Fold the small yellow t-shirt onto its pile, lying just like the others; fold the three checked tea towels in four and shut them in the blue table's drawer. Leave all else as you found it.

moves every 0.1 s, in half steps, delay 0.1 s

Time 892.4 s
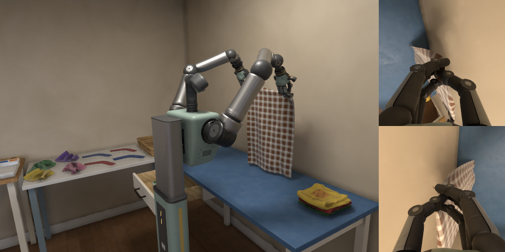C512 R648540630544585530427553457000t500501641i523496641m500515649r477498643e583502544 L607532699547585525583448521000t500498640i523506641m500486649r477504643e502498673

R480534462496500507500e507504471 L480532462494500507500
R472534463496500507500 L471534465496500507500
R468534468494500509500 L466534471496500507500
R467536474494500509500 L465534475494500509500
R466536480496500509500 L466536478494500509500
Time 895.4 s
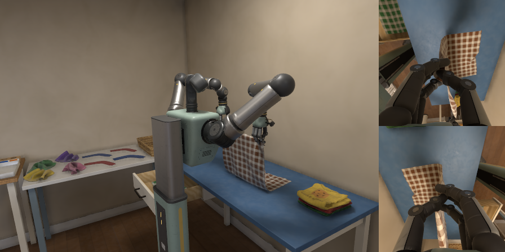C512 R596602595498600503414500448000t500502641i523496641m500516649r477497642e599519518 L554594664502600497596499528000t500498640i523506641m500486649r477504643e485513702

R467540482493498511500 L465540482493500513500
R466540480493500511500 L467540482493500513500
R468540480495500511500e514516503 L467540482493500511500
R467540482495500511500 L467540482493500511500
R471536483493500511500 L471536483494500509500
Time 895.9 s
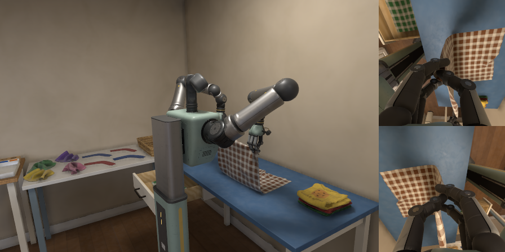C512 R587613590488599497416488448000t500502641i523496641m500516649r477497642e603524519 L545605659491599491595511528000t500498640i523506641m500486649r477504643e488518706

R475532484494500509500 L475530486494500507500
R482522490497500505500 L482522490497500505500
R487512493499500504500 L487512493497500503500
R493504496 L493504496
hold
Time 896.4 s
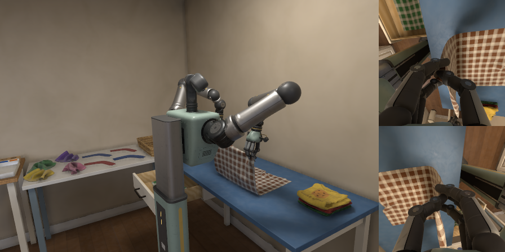C512 R583620587482598494416481448000t500502641i523496641m500516649r477497642e605527519 L540611656486598487595517527000t500498640i523506641m500486649r477504643e490521708

hold
hold
hold
hold
hold
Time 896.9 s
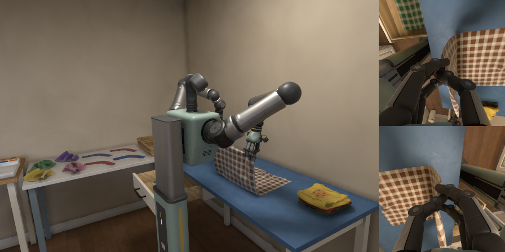C512 R582620587482598494417481448000t500502641i523496641m500516649r477497642e605527519 L540611656486598487595517527000t500498640i523506641m500486649r477504643e490521708

hold
hold
R497504497 L497504497500498502500
R495512497 L493512496500496502500
R493526496498500501500 L491524496501492502500
R491536496 L491534496501488504500
